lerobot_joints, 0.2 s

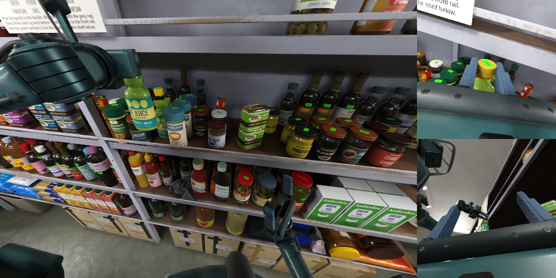R joints -1 7 -16 88 -9 89 -139, 358 -128 1114, 2 29 96, 84 -53 14, 105. L joints 113 68 -81 137 29 -87 -103, 477 291 1404, 97 24 0, 24 -97 1, 32. Torso joints 495. Base. Head 10 35. Camera 116 16 1440, 81 14 -57, 17 -98 0
{"right_j1.pos": -0.7, "right_j2.pos": 7.4, "right_j3.pos": -15.6, "right_j4.pos": 87.6, "right_j5.pos": -8.8, "right_j6.pos": 89.3, "right_j7.pos": -139.3, "right_grip.pos": 96, "left_j1.pos": 112.8, "left_j2.pos": 68.4, "left_j3.pos": -81.1, "left_j4.pos": 136.8, "left_j5.pos": 29.3, "left_j6.pos": -86.8, "left_j7.pos": -103.4, "left_grip.pos": 29, "t1.pos": 494.6, "forward.pos": 0.0, "left.pos": 0.0, "turn_left.pos": 0.0, "pan.pos": 10.0, "tilt.pos": 35.0}

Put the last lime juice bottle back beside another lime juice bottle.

{"right_j1.pos": -0.7, "right_j2.pos": 7.4, "right_j3.pos": -15.6, "right_j4.pos": 87.6, "right_j5.pos": -8.7, "right_j6.pos": 89.4, "right_j7.pos": -139.3, "right_grip.pos": 96, "left_j1.pos": 106.8, "left_j2.pos": 68.6, "left_j3.pos": -84.6, "left_j4.pos": 136.0, "left_j5.pos": 20.8, "left_j6.pos": -83.7, "left_j7.pos": -99.7, "left_grip.pos": 0, "t1.pos": 494.8, "forward.pos": 0.0, "left.pos": 0.1, "turn_left.pos": 0.0, "pan.pos": 10.0, "tilt.pos": 35.1}
